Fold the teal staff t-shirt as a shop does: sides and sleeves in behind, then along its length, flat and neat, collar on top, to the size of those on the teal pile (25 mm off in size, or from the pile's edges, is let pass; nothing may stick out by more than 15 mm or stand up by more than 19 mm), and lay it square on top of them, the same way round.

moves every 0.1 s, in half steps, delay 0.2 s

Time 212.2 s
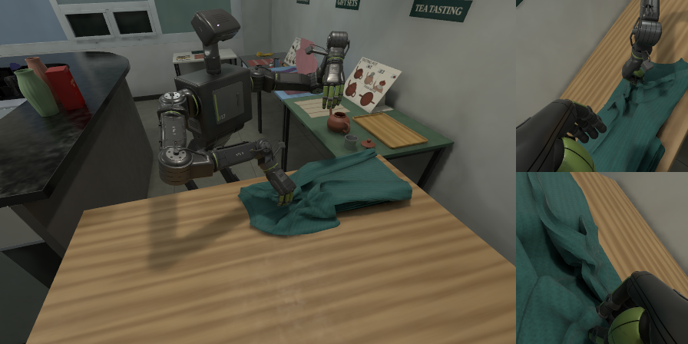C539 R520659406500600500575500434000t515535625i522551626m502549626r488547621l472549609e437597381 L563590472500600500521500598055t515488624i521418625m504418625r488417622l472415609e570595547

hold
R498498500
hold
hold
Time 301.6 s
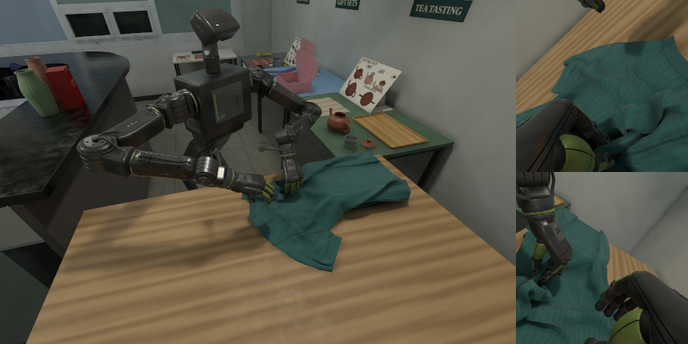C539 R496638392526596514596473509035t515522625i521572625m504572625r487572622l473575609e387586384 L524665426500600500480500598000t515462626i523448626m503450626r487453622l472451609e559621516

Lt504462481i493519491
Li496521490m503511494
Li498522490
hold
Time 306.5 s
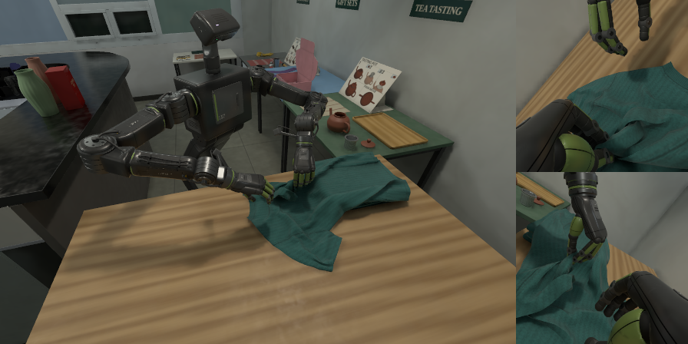C539 R497639393527595513596472509030t515525625i521570625m504570625r487570622l473572609e387586384 L532647417500600500512500599000t515458625i522446627m505449627r487453622l472451609e563608512

R514512522497496492500t500505500i500496500m500496500r500495500l500495500 L503512504
R514512524497498492500t500504500i500496500m500496500r500495500l500495500 L503514504
R514516524497498492500t500505500i500496500m500496500r500495500l500495500 L503514504
R516518523497498494500t500505500i500495500m500496500r500495500l500495500 L503514504
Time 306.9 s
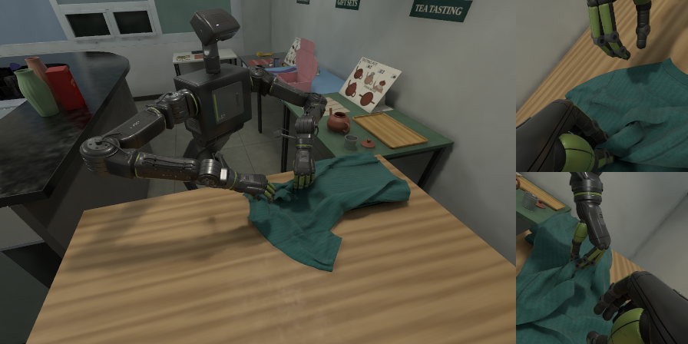C539 R500642396532594512594467512018t515531625i521564625m504565625r487563622l472566609e389587383 L533650417500600500512500599000t515458625i522446627m505449627r487453622l472451609e563609512

R516516523495496495500t500505500i500495500m500496500r500495500l500495500 L503514504
R514518522495496495500t500505500i500495500m500496500r500495500l500495500e523506494 L503516504
R514518520495498495500t500505500i500495500m500495500r500495500l500495500e519506495 L503514504
R513514518495498497500t500505500i500495500m500495500r500494500l500495500 L503512504
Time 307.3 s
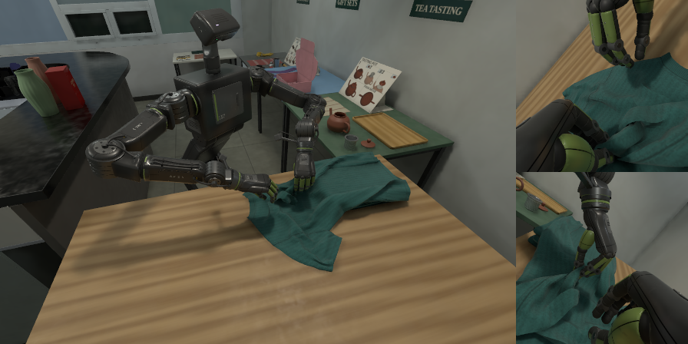C539 R504646401536593510592463515007t515537625i521559625m504560625r487557622l472559609e393589381 L533653417500600500512500599000t515458625i522446627m505449627r487453622l472451609e562611513

R511512514495500497500t500504500i500495500m500495500r500496500l500496500 L502508502
R510510512i500495500m500495500 L500508502
R506504509498500498500t500504499i500498499m500499500 L500504502
Rt501515494i499492496m500497498
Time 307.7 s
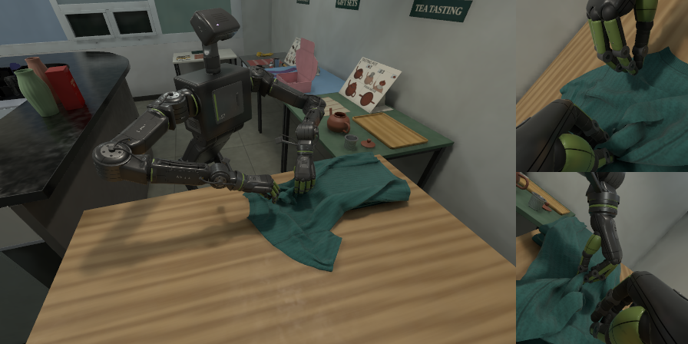C539 R506650404538592508591461516000t515541625i521554626m504554625r487551622l472553609e396593381 L534656417500600500512500599000t515458625i522446627m505449627r487453622l472451609e562612513

Rt502518493i499490496m500497498
Rt501508497i500494498m500499499
Rt501503499i500496499m500500501
Rt501502499i500497499
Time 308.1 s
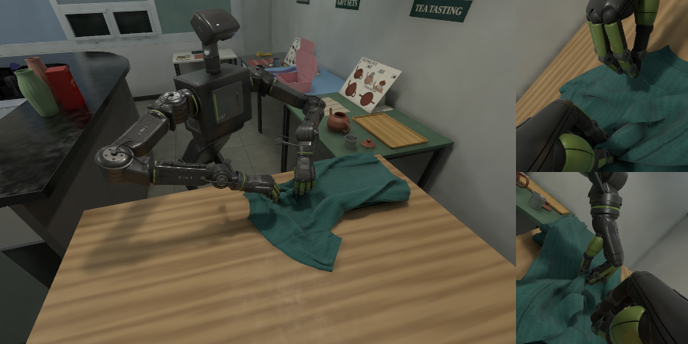C539 R507650404538592507590461517000t515544624i522553626m504552625r487551622l472553609e396593381 L534657417500600500512500599000t515458625i522446627m505449627r487453622l472451609e562612513

hold
R505500505
R510502510m500500499
R515508516t500504499
R520512519
R520514519
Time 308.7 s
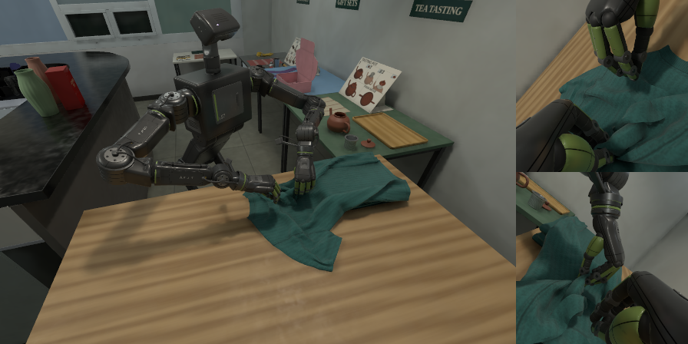C539 R508651405538592507591461517000t515543624i522553626m504552625r487551622l472553609e398595381 L534657417500600500512500599000t515458625i522446627m505449627r487453622l472451609e562612513

R519516517
R519520515
R517524515
R513526514
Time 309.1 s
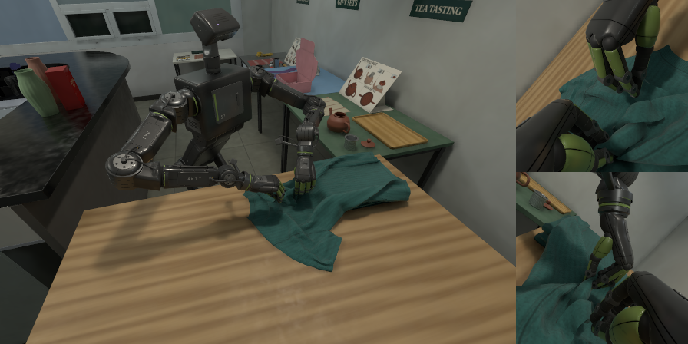C539 R513655408538592507591461517000t514544624i522553626m504552625r487551622l472553609e403601381 L534657417500600500512500599000t515458625i522446627m505449627r487453622l472451609e562612513

R508526511t502517493i499490496m500496498r500496500l500496500
R503528508t504529487i498483493m500493497
R501526506t505532483i497481491m501492496
R499524504
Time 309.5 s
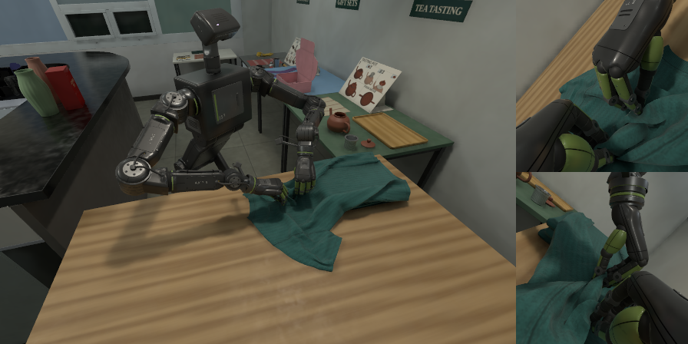C539 R515661411538592507591461517000t514546623i522552626m504552624r487549622l472551610e405607382 L534657417500600500512500599000t515458625i522446627m505449627r487453622l472451609e562612513

R498520502t504522486i495487493
R500512502t504522487
R500504502
hold
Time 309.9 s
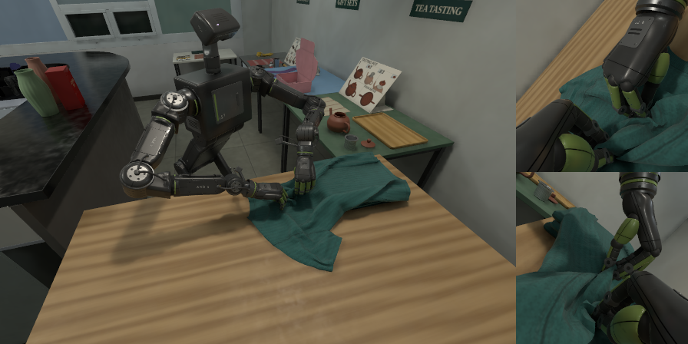C539 R515666411539592507590461517000t515555621i523548624m504553625r487547622l472549609e405610383 L534657417500600500512500599000t515458625i522446627m505449627r487453622l472451609e562612513

hold
R500504502
R500506502
hold
hold
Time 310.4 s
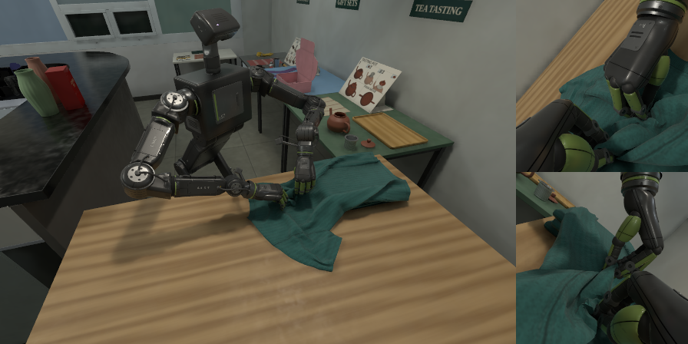C539 R515667411539592507590460517000t515555621i523548624m504553625r487547622l472549609e405610383 L534657417500600500512500599000t515458625i522446627m505449627r487453622l472451609e562612513

hold
L503496504
L505496505
L511494506
L514492508
L516490507
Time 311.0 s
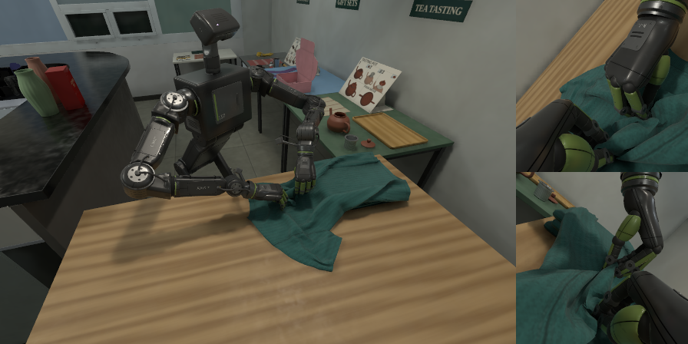C539 R515667411539592507590460517000t515555621i523548624m504553625r487547622l472549609e405610383 L535657417500600500512500599000t515458625i522446627m505449627r487453622l472451609e562612514

L518492507
L518492507
L516492507
L512492508
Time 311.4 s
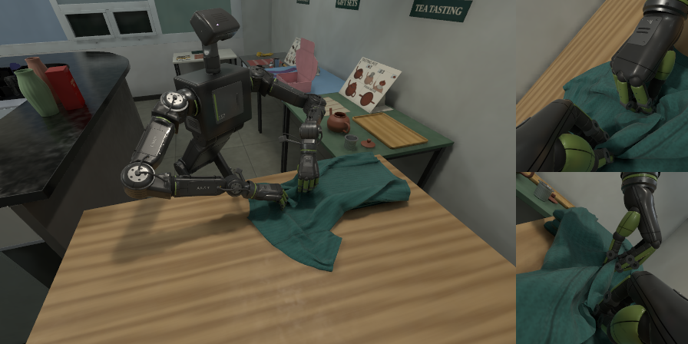C539 R516667411539592507590460517000t515555621i523548624m504553625r487547622l472549609e405610383 L538655419500600500512500599000t515458625i522446627m505449627r487453622l472451609e563611516

L507494507
L505496503
hold
hold
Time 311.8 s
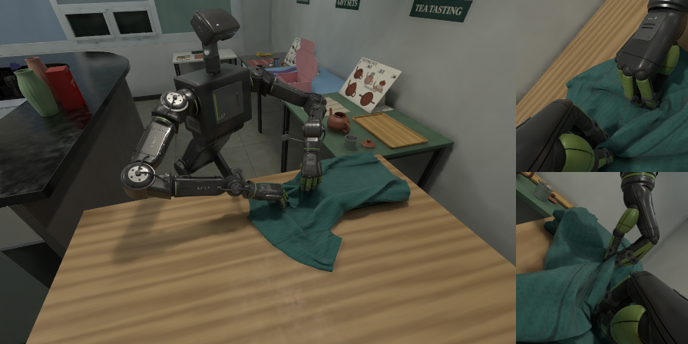C539 R516667411539592507590460517000t515555620i523549624m504553625r487547622l472549609e406610383 L540654420500600500512500599000t515458625i522446627m505449627r487453622l472451609e564611517

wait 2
L502496502
L505494503
L509492506
L512490508
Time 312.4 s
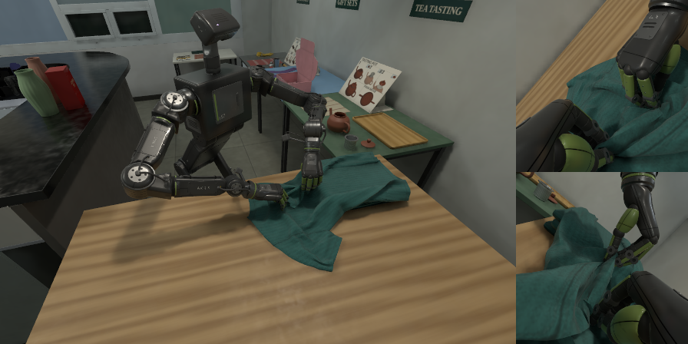C539 R516667411539592507590460517000t515555620i523549624m504553625r487547622l472549609e406610383 L541654420500600500512500599000t515458625i522446627m505449627r487453622l472451609e564611517

L513490506500502500500
L513492506
L511494506
L509494504
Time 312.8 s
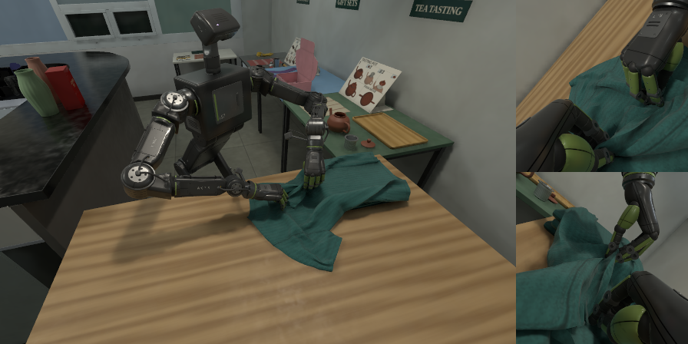C539 R516667411539592507590460517000t515555620i524549624m504553625r487547622l472549609e406610383 L544653421500600500513500599000t515458625i522446627m505449627r487453622l472451609e564610518

Rt504520488
Ri496485493
hold
hold
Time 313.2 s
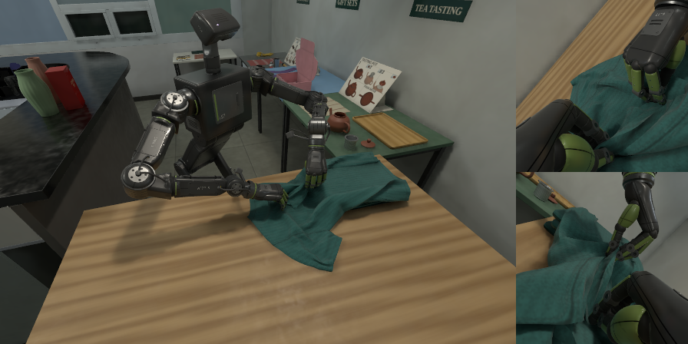C539 R516667411539592507590460517000t515555620i523550625m504553625r487547622l472549609e406610383 L544652421500600500513500599000t515458625i522446627m505449627r487453622l472451609e565609519

Ri498483492
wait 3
R494494501 L496498501500498500500
R494482499 L490496500
R493472497 L484496499500498500500
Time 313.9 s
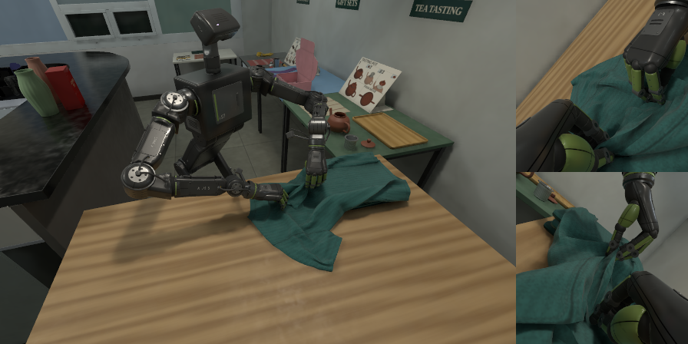C539 R516666411539592507590460517000t514556620i522550625m504553625r487547622l472549609e405610383 L545652421500600500513500599000t515458625i522446627m505449627r487453622l472451609e565609519

R491468496 L481496497
R486464492502500502500 L481494497500496500500
R484464491 L484492499
R479462487502502502500r500504500l500504500 L486488499500496500500
